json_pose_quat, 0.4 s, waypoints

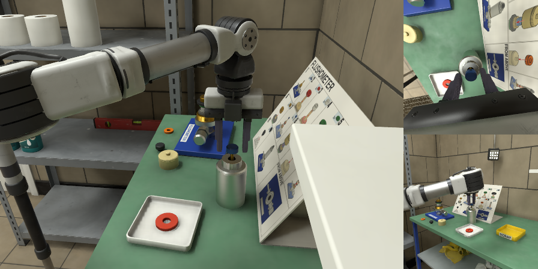R 786 14 147, 1 0 -100, 100 0 1, 42. Base. Camera 786 -557 477, -10 88 -47, 99 11 -1
{"arm": {"position": [0.786, 0.014, 0.147], "rotation": [0.004, 0.708, 0.707, 0.004], "gripper": 0.042}, "base": [0.000, 0.000, 0.000]}

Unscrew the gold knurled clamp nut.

{"arm": {"position": [0.780, 0.035, 0.171], "rotation": [0.004, 0.750, 0.661, 0.004], "gripper": 0.058}}
